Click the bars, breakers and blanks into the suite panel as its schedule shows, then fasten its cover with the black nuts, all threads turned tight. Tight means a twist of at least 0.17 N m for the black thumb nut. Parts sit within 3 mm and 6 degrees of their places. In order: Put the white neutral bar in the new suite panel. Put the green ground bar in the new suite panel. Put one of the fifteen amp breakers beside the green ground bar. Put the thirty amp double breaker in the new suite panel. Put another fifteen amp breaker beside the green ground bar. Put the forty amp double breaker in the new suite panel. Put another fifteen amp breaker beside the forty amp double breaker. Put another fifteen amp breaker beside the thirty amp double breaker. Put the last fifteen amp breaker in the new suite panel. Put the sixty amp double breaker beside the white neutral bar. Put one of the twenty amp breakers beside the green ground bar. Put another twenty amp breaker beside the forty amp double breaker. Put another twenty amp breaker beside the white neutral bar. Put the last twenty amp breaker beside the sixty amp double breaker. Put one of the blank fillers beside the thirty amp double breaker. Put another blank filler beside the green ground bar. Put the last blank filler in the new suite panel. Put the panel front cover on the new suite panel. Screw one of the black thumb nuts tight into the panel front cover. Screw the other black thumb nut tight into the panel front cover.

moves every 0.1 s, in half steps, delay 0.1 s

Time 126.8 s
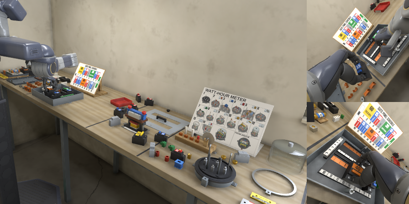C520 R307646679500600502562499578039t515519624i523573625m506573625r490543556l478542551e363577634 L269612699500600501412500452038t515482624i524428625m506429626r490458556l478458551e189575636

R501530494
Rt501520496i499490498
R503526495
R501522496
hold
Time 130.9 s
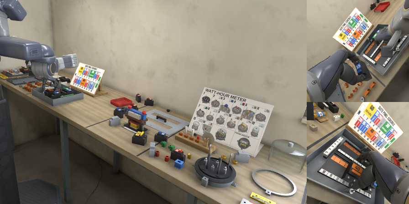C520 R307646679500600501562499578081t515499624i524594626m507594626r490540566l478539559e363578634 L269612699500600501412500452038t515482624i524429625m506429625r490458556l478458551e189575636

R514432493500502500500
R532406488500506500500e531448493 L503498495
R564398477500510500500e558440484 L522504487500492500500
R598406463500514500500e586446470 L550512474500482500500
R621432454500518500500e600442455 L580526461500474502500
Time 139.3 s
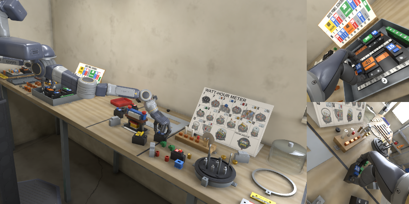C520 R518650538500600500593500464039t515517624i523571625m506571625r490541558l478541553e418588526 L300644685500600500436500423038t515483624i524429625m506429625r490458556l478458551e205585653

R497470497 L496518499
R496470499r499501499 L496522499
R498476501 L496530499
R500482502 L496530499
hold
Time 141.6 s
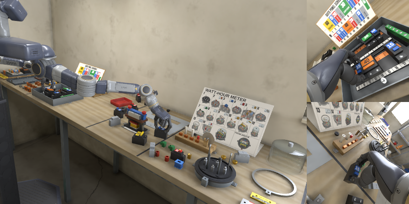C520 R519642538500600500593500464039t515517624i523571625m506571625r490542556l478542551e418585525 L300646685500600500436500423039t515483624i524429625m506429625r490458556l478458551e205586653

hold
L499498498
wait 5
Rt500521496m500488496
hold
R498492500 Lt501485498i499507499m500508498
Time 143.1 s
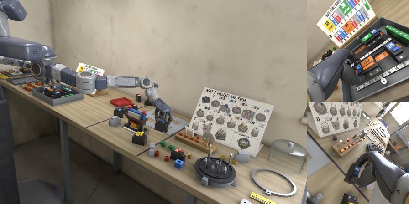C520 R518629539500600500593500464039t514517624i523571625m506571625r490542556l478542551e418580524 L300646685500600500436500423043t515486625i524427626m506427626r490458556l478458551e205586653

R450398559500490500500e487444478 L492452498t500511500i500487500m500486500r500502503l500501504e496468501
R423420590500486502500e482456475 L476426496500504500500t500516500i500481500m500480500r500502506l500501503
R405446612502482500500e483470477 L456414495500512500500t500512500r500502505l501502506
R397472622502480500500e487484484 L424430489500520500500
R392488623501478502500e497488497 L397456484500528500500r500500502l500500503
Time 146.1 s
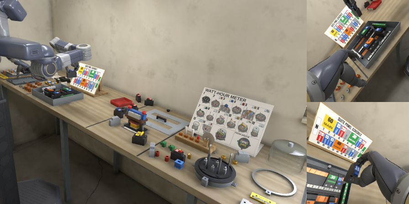C520 R343607691500600499574501567039t515517624i523571625m506571625r490542556l478542551e389560624 L261625680500600500413500451080t514501625i524406626m506406626r490460566l478461560e181580616

R388552552502480500500e403540541
R407570542502484500500e416552530
R430574532502488500500
R458560518502492500500
R482538506
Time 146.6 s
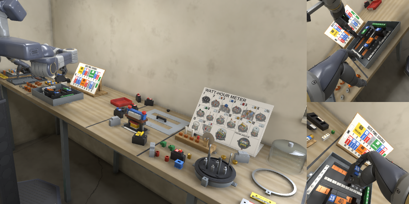C520 R317623704500600499564501577039t515517624i523571625m506571625r490542556l478542551e364569634 L261625680500600500413500451080t514501625i524406626m506406626r490460566l478461560e181580616

R498518501
R500506498
hold
hold
hold
hold
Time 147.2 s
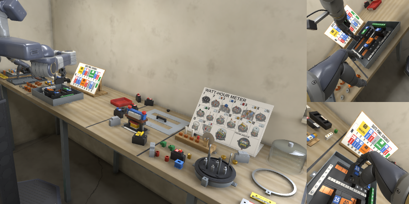C520 R316627705500600500563500577039t515517624i523571625m506571625r490542556l478542551e361573635 L261625680500600500413500451080t514501625i524406626m506406626r490460566l478461560e181580616

hold
R504498493 L503498497
L505498495
R503498495
hold
L500498498
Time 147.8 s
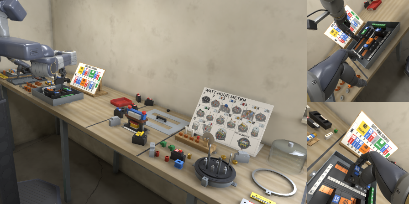C520 R316627704500600500563500577039t515517624i523571625m506571625r490542556l478542551e362573635 L262625680500600500413500451080t514501625i524406626m506406626r490460566l478461560e181580617

hold
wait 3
R504502499500498500500
R504508501
R504514501
R504518501
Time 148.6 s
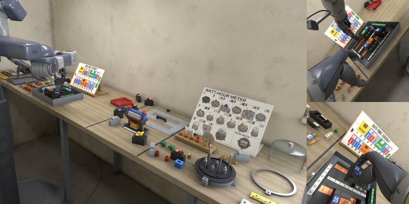C520 R316628705500600500563500578039t515517624i523571625m506571625r490542556l478542551e362573635 L262625680500600500413500451080t514501625i524406626m506406626r490460566l478461560e181580617

R502526500
R500532498
R501538496
R501540496e496516499
R501538496e494512500
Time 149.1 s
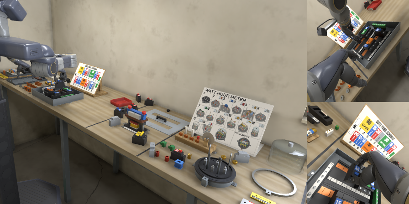C520 R317637705500600500563500578039t515517624i523571625m506571625r490542556l478542551e362578634 L262625680500600500413500451080t514501625i524406626m506406626r490460566l478461560e181580617

R501534496
R500526498
R500520498
R501518496
R501518496
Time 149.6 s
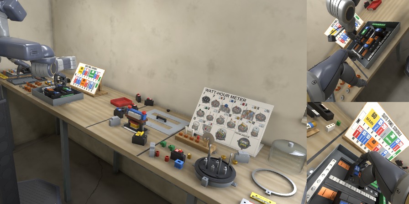C520 R317645705500600500563500578039t515517624i523571625m506570625r490542556l478542551e361582634 L262625680500600500413500451080t514501625i524406626m506406626r490460566l478461560e181580617

R501526496
R503530497
R503528495
hold
hold
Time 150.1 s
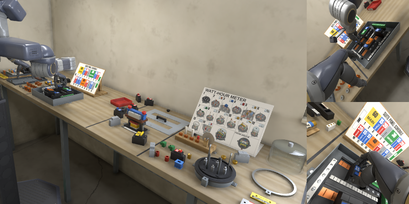C520 R316647705499600501563500578039t515517624i523570625m506570625r490542556l478542551e360583634 L262625679500600500413500451080t514501625i524406626m506406626r490460566l478461560e182580617

R501512494
R501504494
R501498496
R501492494
R501492494
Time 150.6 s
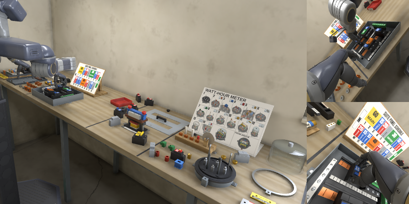C520 R317647705500600500563501578039t515517624i523570625m506570625r490542556l478542551e361583634 L262625680500600500413500451080t514501625i524406626m506406626r490460566l478461560e182580617

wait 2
R501494496t500511498i500495499m500494498
Rt500499500i500499500m500499500 L501498496
Rt500498500i500501500m500501500
Rt500497500i500503500m500502500
Rt500497500i500504500m500504500
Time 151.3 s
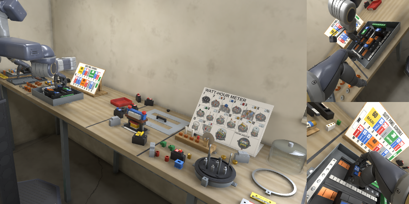C520 R317646705500600500563500578043t515515625i524572626m506572626r490542556l478542551e361583634 L262625680500600500413500451080t514501625i524406626m506406626r490460566l478461560e181580617

Rt500494500i500509500m500510500r500499502l500499501
Rt500487500i500516500m500517500r501497503l501498505
Rt500486500i500518500m500518500r500498506l500499503
Rt500491500r500499504l501498504
Rm500505499r500500503l501498503
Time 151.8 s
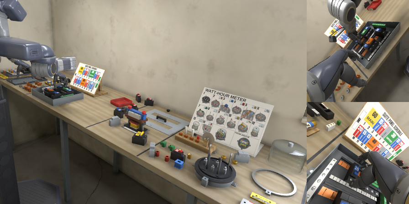C520 R316646705500600500563500578076t515501625i524592626m506592626r490540561l478540555e361582634 L262625680500600500413500451080t514501625i524406626m506406626r490460566l478461560e181580617

Rr500500502
Rr500500502l500500502
Rr500500502
Rr500500502l500500501
R500492498r500500502l500500501 L507498498500502500500
R503480497 L517498496500504500500
R511464490500494500500 L546498497500512500500
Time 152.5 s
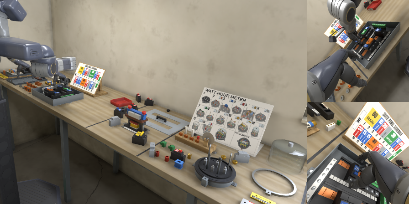C520 R316646705500600500563500578080t515499625i524594626m506594625r490540565l478539559e361582634 L262625680500600500413500451080t514501625i524406626m506406626r490460566l478461560e182580617

R526450478500486500500e553468493 L585498499500522500500e531494582
R552444459500472500500e596460481 L614498498500528500500e549492607
R577446441500458500500e633466457 L627498497502530500500e562492613
R595446425500448500500e654472432 L631498496502532500500e579496613
R607442414500440502500e657472402 L635500497500534500500e592502608
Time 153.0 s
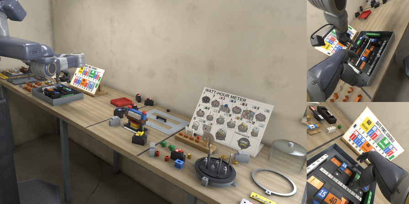C520 R327633697500600500546500589080t515499625i524594626m507594625r490540566l478539559e381574629 L285625680500600500405500470080t514501625i524406626m506406626r490460566l478461560e192578639

R612440407500434502500e655476370 L639504496500534498500e612504603
R615442403500432500500e638486345 L643512497500536498500e625510592
R615448405498432500500e610500336 L641518497502536499500e632520575
R611462411498434500500e581522343 L637522496502534499500e636520559
R609474414500438502500e553540355 L630522498500532498500e638524541
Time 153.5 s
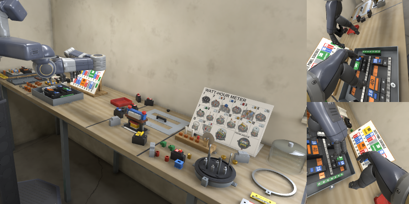C520 R357618673500600500487500599080t515499625i524594626m507594625r490540566l478539559e419569594 L324628680499600500400500503080t514501625i524406626m506406626r490460566l478461560e223580665

R606488416500438502500e531554372 L624522499500532498500e636522526
R604498415500438500500e513560394 L620522498500532498500e637518512
R609506414500436500500e501558416 L606520498502526499500
R613508411500432502500e495544437 L587518499502522499500
R614508407500432502500e494528457 L554516499500514498500
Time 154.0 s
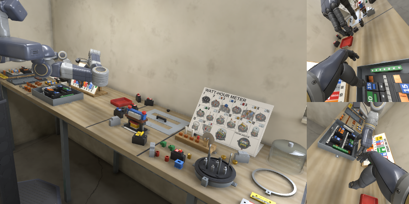C520 R387616650501600500435500576080t515499625i524594626m507594625r490540566l478539559e427583560 L358634680499600500405500532080t514501625i524406626m506406626r490460566l478461560e259584672

R614508407500432500500e496512474 L525510498500508498500
R610508410498432500500e500500494 L508504500
R605510413498434500500e504470499
R591508426498444500500e506444500
R573506440498458500500e505442503
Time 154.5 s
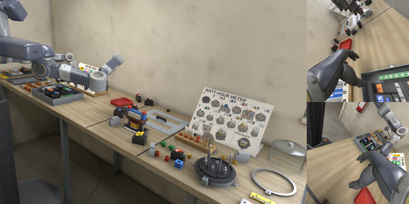C520 R417619626500600501403500522080t515499625i524594626m507594625r490540566l478539559e426584551 L366637680500600500408500539080t514501625i524406626m506406626r490460566l478461560e270586670

R547504460498472500500e504456509
R526502480500484500500e502472509
R508500492e502484509
Re499486504
hold
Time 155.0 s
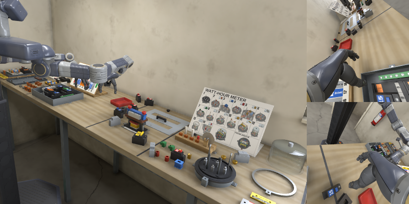C520 R429620616499600501400499499080t515499625i524594626m507594625r490540566l478539559e427574551 L366637680500600500408500539080t514501625i524406626m506406626r490460566l478461560e269585670

R498498500
hold
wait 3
L496498499
R492500500 L494498500
hold
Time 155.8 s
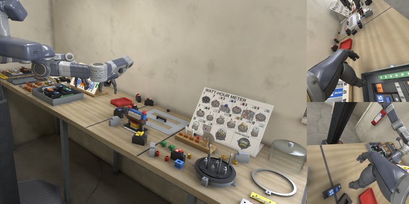C520 R429620617499600500400499499080t515499625i524594626m507594625r490540566l478539559e427573551 L366637680500600500408500539080t514501625i524406626m506406626r490460566l478461560e269586670

hold
hold
L497500497 B500497498
B498490492
B496479484
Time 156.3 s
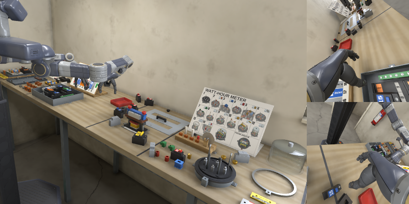C520 R429620616500600500400500500080t515499625i524594626m507594625r490540566l478539559e427573551 L367637680500600500408500539080t514501625i524406626m506406626r490460566l478461560e270586670

B494468476
B492458469
B490451464
B489446460
B489444457
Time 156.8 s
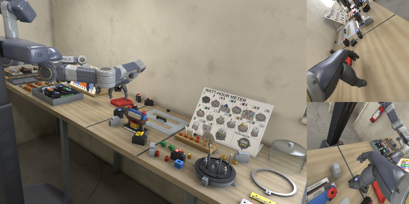C520 R453620589499600500401499511080t515499625i524594626m507594625r490540566l478539559e441573528 L398637659500600500413500549080t514501625i524406626m506406626r490460566l478461560e296586662

B489444457
B489446459
B489450462
B491456467
B493464473
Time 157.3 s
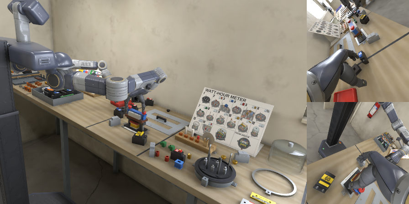C520 R481621547499600501403499526080t515499625i524594626m507594625r490540566l478539559e459573488 L437637625500600500421500562080t514501625i524406626m506406626r490460566l478461560e337586643

B495474480
B497486489
hold
hold
L495498503
